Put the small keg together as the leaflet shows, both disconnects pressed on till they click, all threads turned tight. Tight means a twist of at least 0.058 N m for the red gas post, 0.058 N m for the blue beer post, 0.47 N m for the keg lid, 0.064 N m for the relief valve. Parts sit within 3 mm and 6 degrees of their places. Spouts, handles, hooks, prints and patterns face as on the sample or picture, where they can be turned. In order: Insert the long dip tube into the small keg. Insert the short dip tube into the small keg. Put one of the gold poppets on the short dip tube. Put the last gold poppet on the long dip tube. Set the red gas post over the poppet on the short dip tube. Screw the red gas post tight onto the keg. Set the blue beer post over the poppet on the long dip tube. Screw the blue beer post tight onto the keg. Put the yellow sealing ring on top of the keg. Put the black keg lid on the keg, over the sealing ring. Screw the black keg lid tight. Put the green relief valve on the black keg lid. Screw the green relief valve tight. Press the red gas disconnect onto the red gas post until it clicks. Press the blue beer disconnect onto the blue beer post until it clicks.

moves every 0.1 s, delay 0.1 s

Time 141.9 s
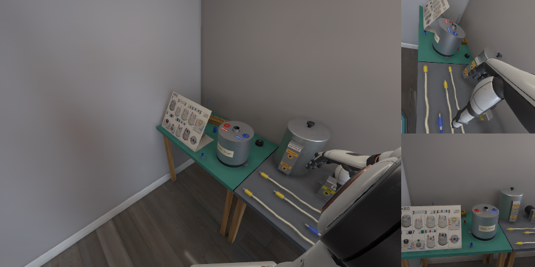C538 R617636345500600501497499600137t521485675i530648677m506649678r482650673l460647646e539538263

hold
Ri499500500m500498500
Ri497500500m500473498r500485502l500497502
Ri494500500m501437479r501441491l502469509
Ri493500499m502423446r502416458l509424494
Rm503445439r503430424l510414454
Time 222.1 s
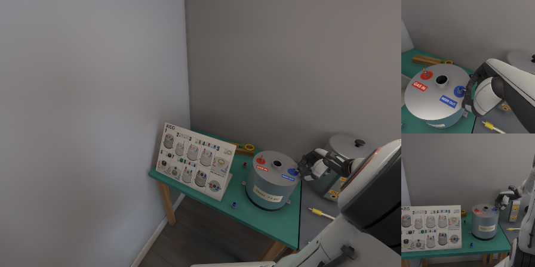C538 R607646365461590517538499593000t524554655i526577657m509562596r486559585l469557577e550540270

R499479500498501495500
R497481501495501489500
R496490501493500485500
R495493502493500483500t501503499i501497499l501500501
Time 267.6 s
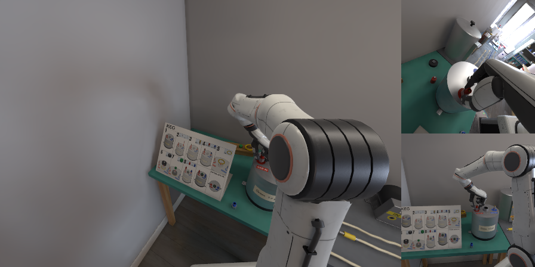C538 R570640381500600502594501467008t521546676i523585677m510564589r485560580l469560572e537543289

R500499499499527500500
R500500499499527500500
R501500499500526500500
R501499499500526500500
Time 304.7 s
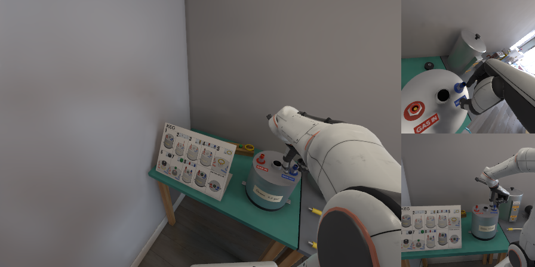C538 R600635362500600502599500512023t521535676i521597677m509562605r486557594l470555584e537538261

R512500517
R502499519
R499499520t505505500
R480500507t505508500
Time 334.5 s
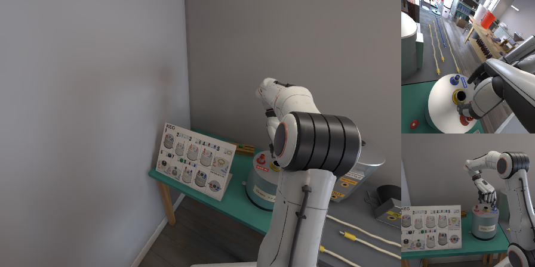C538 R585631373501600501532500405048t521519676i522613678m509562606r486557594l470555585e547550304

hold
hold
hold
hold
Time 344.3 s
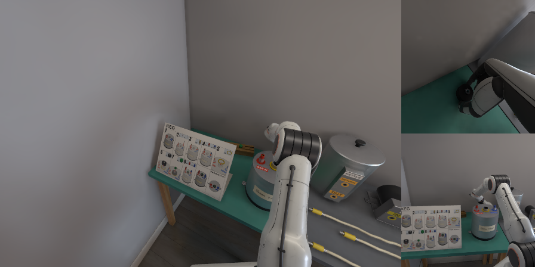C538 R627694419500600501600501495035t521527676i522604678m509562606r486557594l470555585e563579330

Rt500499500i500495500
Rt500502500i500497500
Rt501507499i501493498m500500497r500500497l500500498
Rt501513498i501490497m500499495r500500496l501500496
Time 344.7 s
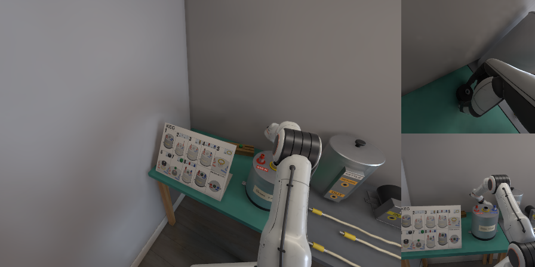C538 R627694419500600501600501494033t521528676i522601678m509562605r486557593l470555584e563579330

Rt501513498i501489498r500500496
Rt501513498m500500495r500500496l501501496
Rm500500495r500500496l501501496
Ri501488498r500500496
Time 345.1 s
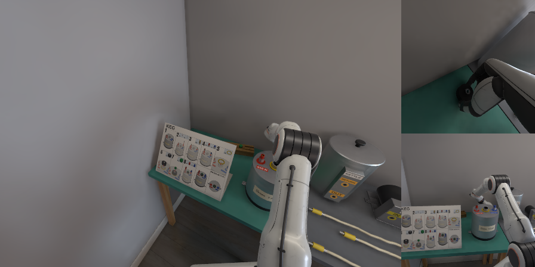C538 R627694419500600501600501494031t522529676i522601678m509561599r486557588l470556580e563579330

Rm500500496r500501496l500501497
R499491499m500500496r500501496l500501497
R499477499
R500461500t500512498m500501496r499501497l500501497
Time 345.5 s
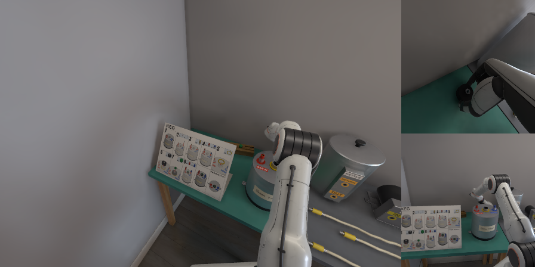C538 R627690418500600501600500494031t522529676i521601678m509561593r487558583l470557575e562577329

R500451500
R500446499
R499445498m500502498r500502498l500501499
R498445498
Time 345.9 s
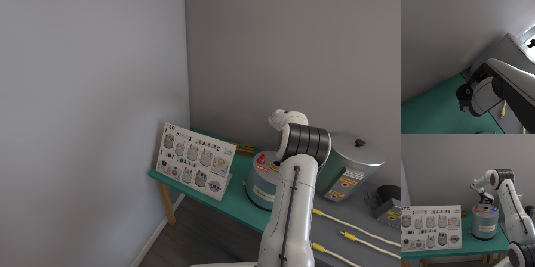C538 R627668418500600501600500495032t521529676i521601678m509563590r486559581l469559573e560569323

R496445496
R492447491499497500500r499502499
R488448487499491500500
R482452481500485500500
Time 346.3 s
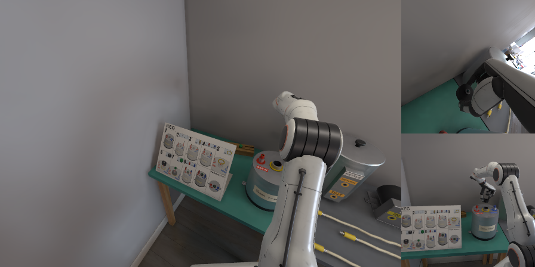C538 R624645415500600501600500501032t521529676i521601678m509564589r486561579l469559572e556559314

R477458475500483500500
R472467469500482500500
R468477466500482500500
R464486462500482500500
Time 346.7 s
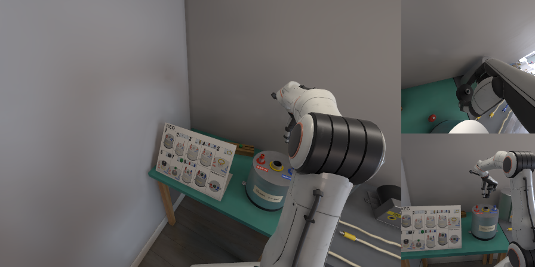C538 R613630403501600501596499528032t521529676i521601678m509564589r485561579l469559572e548545293

R463493460500482500500
R464497460499482500500
R464499460499482501500
R464500461500482501500
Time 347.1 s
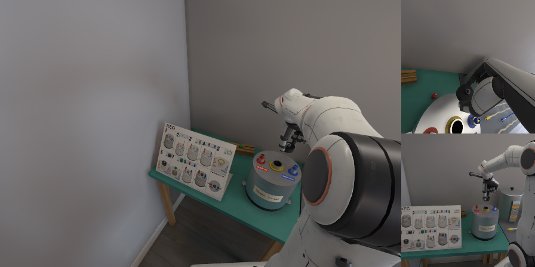C538 R599629388502600502586497551032t521529676i521601678m509564589r485561579l469559572e541539274

R467501464500483501500
R475506473499487502500
R487514485499493502500
R495515495
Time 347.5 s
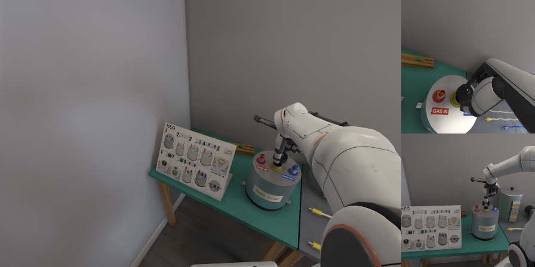C538 R586632374502600502572497569032t521529676i521601678m509564589r485561579l469559572e534539253

R499508499
R500501500
hold
hold
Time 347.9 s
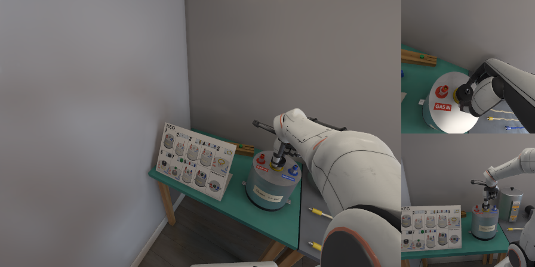C538 R585634374501600502572498569032t521529676i521601678m509564589r485561579l469559572e534539253

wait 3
R500500500
R501502500500500499500
R501503500
R500504499
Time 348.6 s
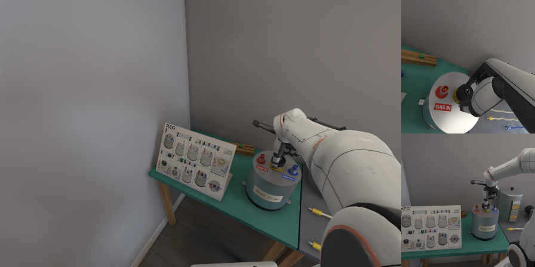C538 R586635374501600502573498569032t521529676i521601678m509564589r485561579l469559572e534539254

R500504499
R500504500
R500504500
R500504499
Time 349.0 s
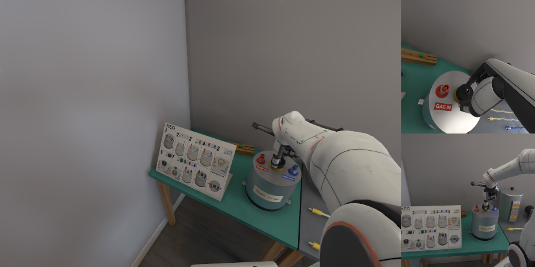C538 R586637374501600502573498569032t521529676i521601678m509564589r485561579l469559572e534538254

R500504499
R500504499
R500504500
R500504500
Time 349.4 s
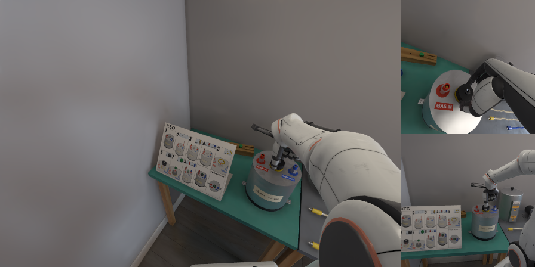C538 R586639374501600502573498569032t521530676i521601678m509564589r485561579l469559572e535538255

R500503500
R500500500
hold
R500500500
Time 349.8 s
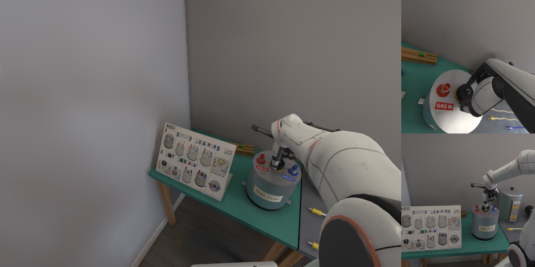C538 R586639374501600502573498569034t521528676i521602678m509564589r485561579l469559572e535538255

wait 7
Rt501506499i501494499
Rt501500500i500499500
Rt500499500i500501500
Rt500498500i500502500
Rt500498500i500502500
Rt500497500i500503500
Rt500493500i500508500m500498506r500498505l501498503
Rt500495500m500497510l501496505
Rm500497511r500497509l501497507
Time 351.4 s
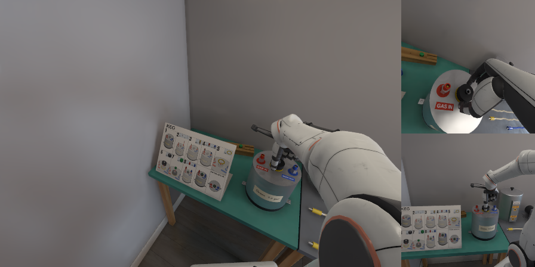C538 R585639374501600502573498569040t520524676i521606678m509564590r485561580l469559573e535538255

Rt501500501m499500509r500499506l500499504
R499500497m499501506r500500505l501500503
R497499494499499501500m500501504r500500503l501500502
R495499492r500500503l501500502
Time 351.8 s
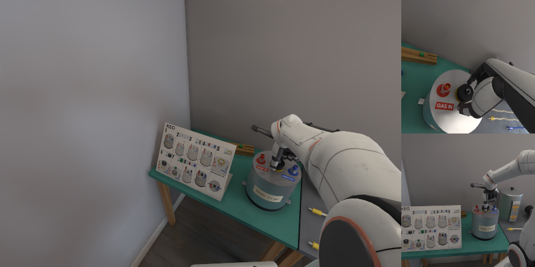C538 R585639373501600501572498569044t521522677i521611678m508562604r486558590l469556580e534539254

R494499491r500500503l500500502
R497499488m500500501r500500502l500500503
R503500483i500496500r500499502
R505500478i501492500l501500502
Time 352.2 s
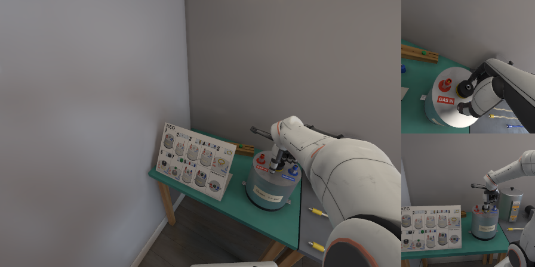C538 R584639369501600501572499570047t521522677i521618678m509562605r486558593l469556583e532539249

R504500476i501490499
R505500487i501490499
R508500508i501491499
R511500524499500501500
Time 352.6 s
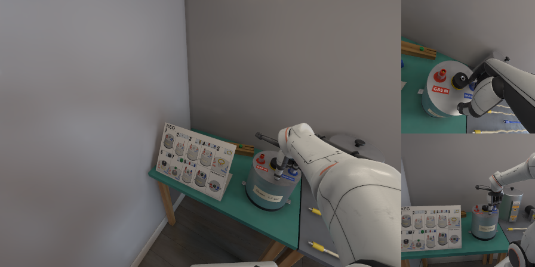C538 R586639363500600502572499569043t521522677i521609678m509562606r486557594l470555585e531539247

R512501529i500500501
R507501526i500503501
R496500522i500504500
R489499520i500503500
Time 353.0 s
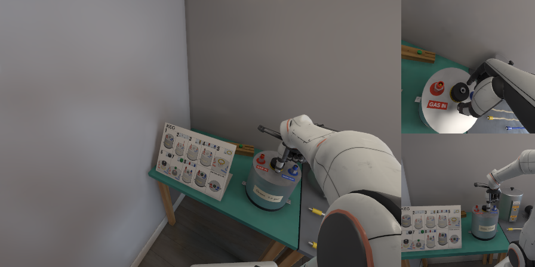C538 R589640374499600500572501570045t519519677i522609678m509562606r486557594l470555585e535538258

R489499521t504505499
R493498523t504508499
R496499523t503511499
R496499512t501511499
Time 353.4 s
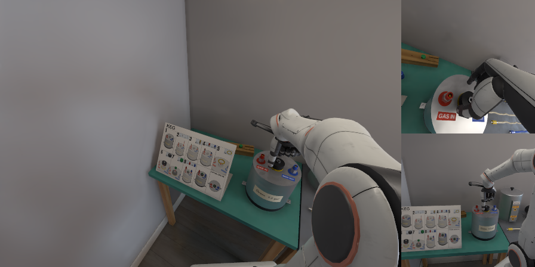C538 R585639383500600500572500569049t522517677i522611678m509562606r486557594l470555585e538538266

R493499491
R489499474t499501500
R488499470t499497501
R494499473t499496501
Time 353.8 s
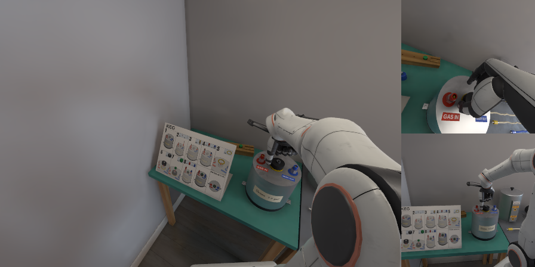C538 R582639379500600501572500569040t522525676i522611678m509562606r486557594l470555585e535538257

R504500477
R511500479
R511501477
R508500476i499491500
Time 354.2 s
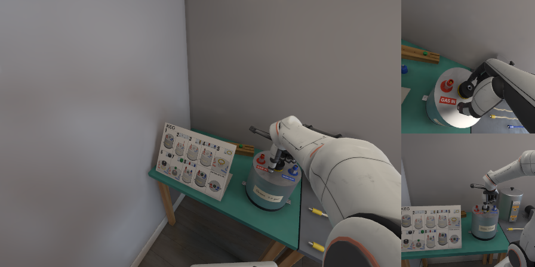C538 R584639369500600501572499570047t522522677i522619678m509562606r486557594l470555585e532539249

R504500476i500489499
R504500488i500489499
R508501508i501491499
R512501524
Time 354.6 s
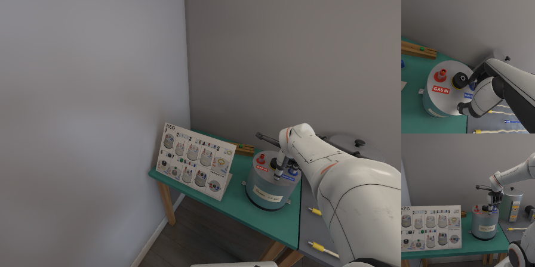C538 R586639363500600501572499569042t522522677i521608677m509562606r486557594l470555585e531539248

R513501529i501499500
R506500527i500503501
R495500522i500505501
R489499520
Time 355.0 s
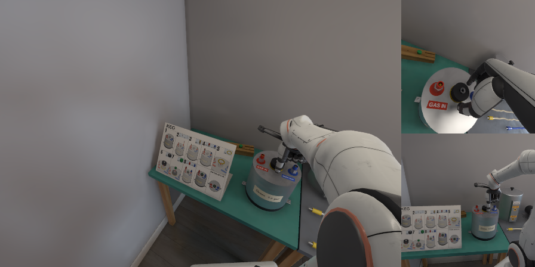C538 R589640374499600500572501570045t519519677i522608678m509562606r486557594l470555585e536538259

R489498521t503505500
R493498522t504509500
R496499523t503511500
R496500512t502512499
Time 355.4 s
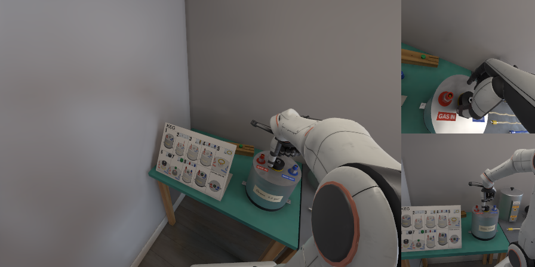C538 R586640382500600500572500569051t521515677i521611678m509562606r486557594l470555585e537538264

R493500491t500509499
R489499474t499501500
R487498470t498497500
R493499473t499496500
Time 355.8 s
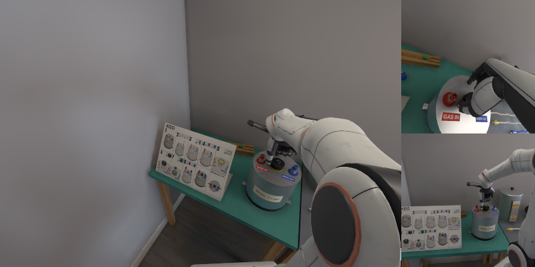C538 R582640379500600501572500569040t523525676i522611678m509562606r486557594l470555585e535538257

R505500477t499497500
R511500479
R511501477
R507500481i500491499
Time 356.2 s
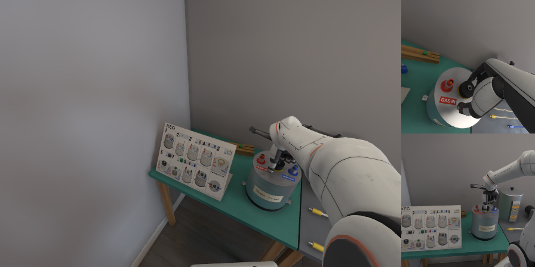C538 R583640369500600501572499570047t522522676i522619678m509562606r486557594l470555585e532539249

Ri500489499
R500500497i500489499
Ri501488499
hold
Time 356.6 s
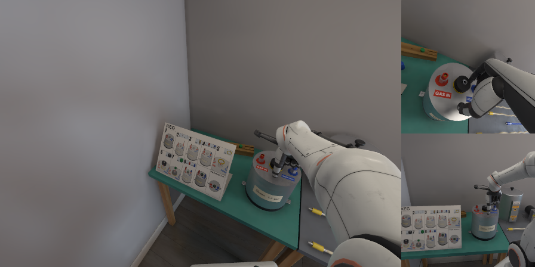C538 R585640366500600501572500569046t521522677i520615678m509562606r486557594l470555585e532539248

Ri502488500
hold
Ri502488500
Ri502488499
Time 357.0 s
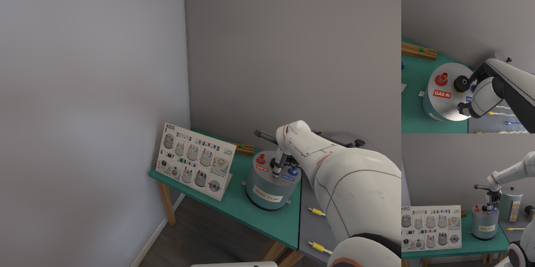C538 R585640366500600501572500569045t521522677i520613678m509562606r486557594l470555585e532539248

Ri503488499
Ri503487499
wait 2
Ri503487499
hold
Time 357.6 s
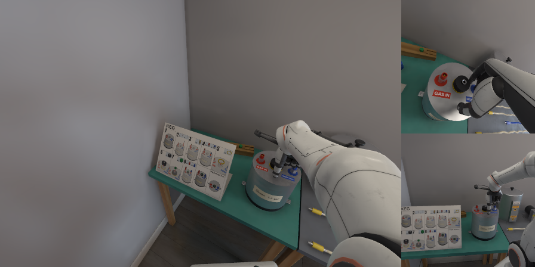C538 R585640366500600501572500569045t521522677i521613678m509562606r486557594l470555585e531539248

Ri503486498
hold
hold
Ri503486499
R497499495500499500500
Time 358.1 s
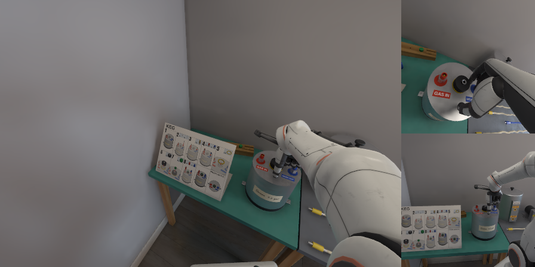C538 R585640366500600501573500569044t521522677i521612678m509562606r486557594l470555585e531539248

R498499486i503486499
R501499490
R506499508
R510500525i501496499
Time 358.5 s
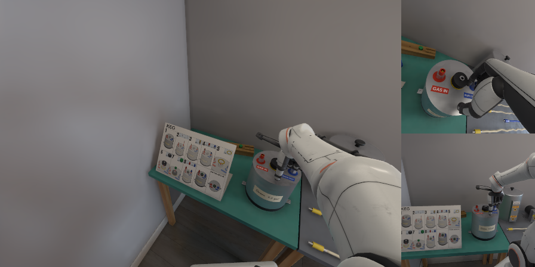C538 R587640364500600501573500569038t521522677i523600677m509562606r486557594l470555585e531539248

R511500531i500501500
R505500529i500504501
R495500524i499508501
R489500520i498509501
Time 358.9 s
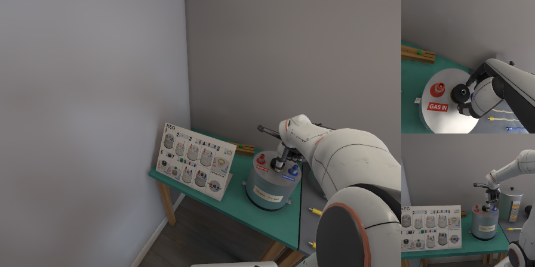C538 R589640375499600500572501569044t518518677i523603678m509562606r486557594l470555585e536538259

R489499521i498507500
R493499523t504508500i499504500
R496499525t504510500
R496499513t502512500
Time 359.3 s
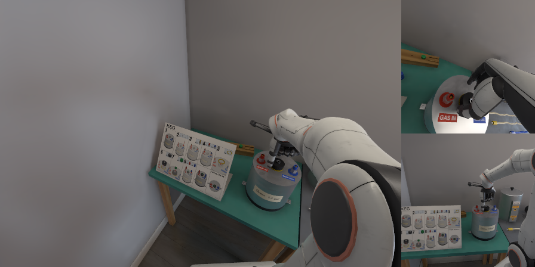C538 R585640383500600500572500569049t522516677i521610678m509562606r486557594l470555585e537538264

R493499491t501509499
R489499475t499501500
R488498471t498497500
R494499473
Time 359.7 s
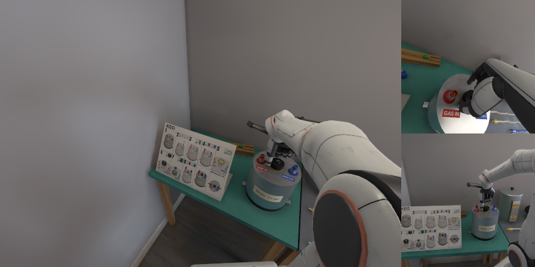C538 R581640377500600501572499569041t522525677i521611678m509562606r486557594l470555585e536538257

R504500477t499497500
R511500479
R511501477
R507501481i500491500
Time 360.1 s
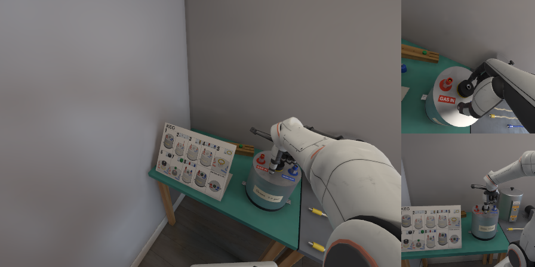C538 R584640368500600501572499570047t521522676i521619678m509562606r486557594l470555585e532539249

Ri500489500
R500500497i500489500
R499500499i501489500
Ri502489499
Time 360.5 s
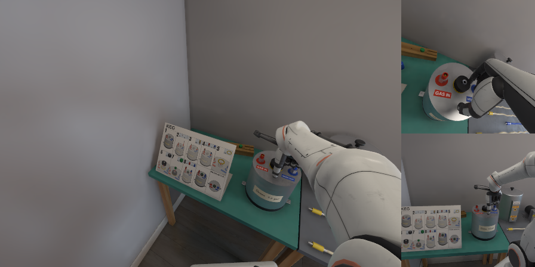C538 R585640366500600501572499569046t521521676i520615678m509562606r486557594l470555585e532539248

Ri502489499
R500496500i502488499
R502488500
R502483505i503489499
